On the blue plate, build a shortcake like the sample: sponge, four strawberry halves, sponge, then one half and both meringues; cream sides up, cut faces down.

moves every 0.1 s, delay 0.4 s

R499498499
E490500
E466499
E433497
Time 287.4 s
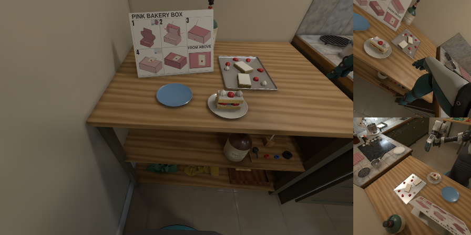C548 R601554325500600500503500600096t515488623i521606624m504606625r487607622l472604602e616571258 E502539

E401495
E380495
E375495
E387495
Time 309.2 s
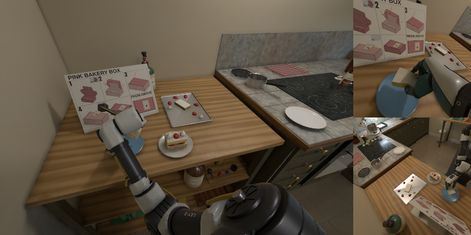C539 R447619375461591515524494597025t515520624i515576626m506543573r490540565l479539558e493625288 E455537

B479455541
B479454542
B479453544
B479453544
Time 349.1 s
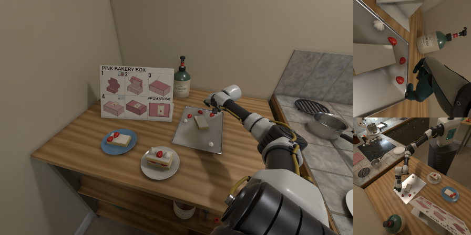C539 R557632435529589534428497569020t516522606i517572608m507544574r490540566l479539559e576582323 E455537

R500513499
R500511498
R500508498
R499503497
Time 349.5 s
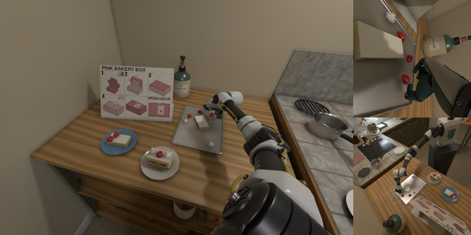C539 R557641437523589538419496559021t517522606i517572608m507544574r490540566l479539559e568588326 E455537

R499501497
hold
hold
R500500498t502511501i501488500
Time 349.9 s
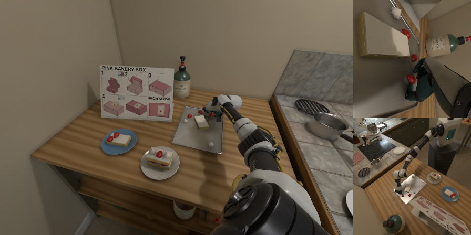C539 R558645437523589538419496559021t516522606i517572608m507544574r490540566l479539559e565590327 E455537

R500499498
Rt502510500i502489500
Rt501506500
Rt501496499i501497499
Rt500497498i500496498m500500498r500500498l500500498
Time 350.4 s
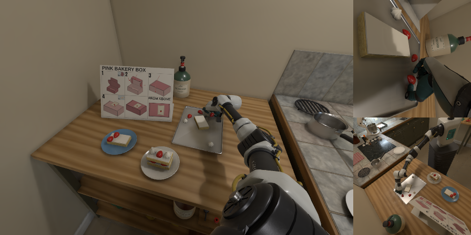C539 R558645437524589538419496559018t516524606i517569608m507544574r490540566l479539559e564590327 E455537

Rt500499498i500495498m500500497r500500497
Rm500500497l501500497
Rt501501500m500500497r500501498l501501498
hold
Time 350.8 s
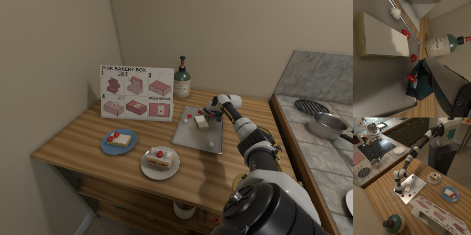C539 R558645437523589538419496559009t517529607i518563609m507544574r490540566l479539559e565590327 E455537

hold
R500494497
R500487497r499500499
R498479497
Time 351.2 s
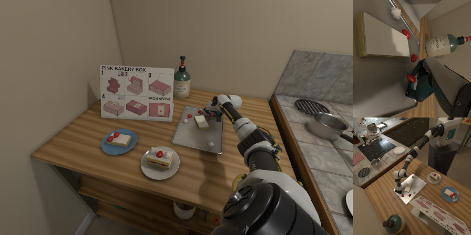C539 R557645437523589538419496559010t517527606i518561608m507544570r490541562l479540556e564590327 E455537

R494474495500499500500t500501499
R484472490500498500500
R472473485500498500500
R459478480500497501500
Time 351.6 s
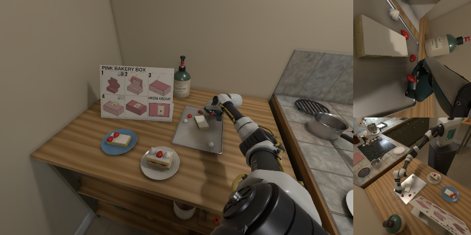C539 R557642437524589538419496559010t517527606i518560608m507544569r490541562l479540556e566590326 E455537

R451483476500496501500
R449488474500495501500
R449490474500495501500
R448492474500496501500
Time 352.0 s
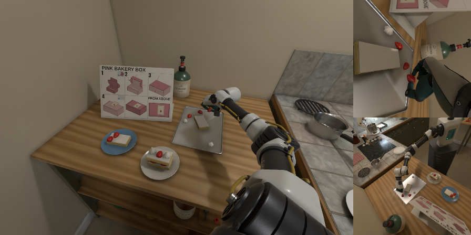C539 R549633434523589539418496557010t518527606i518560608m507544569r490541562l479540556e573585324 E455537

R448493473499496500500
R449494473499495500500
R449493472500495500500
R450494472500495501500
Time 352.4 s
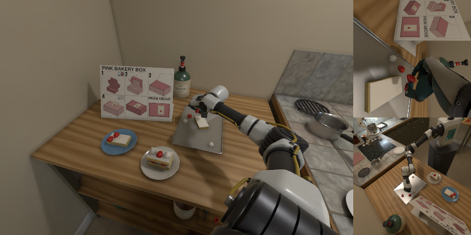C539 R529628424519589540414495551010t518527606i518560608m507544569r490541562l479540556e577583322 E455537

R450494472500495501500
R449495472500495500500
R449495471500494500500
R450495470500494500500
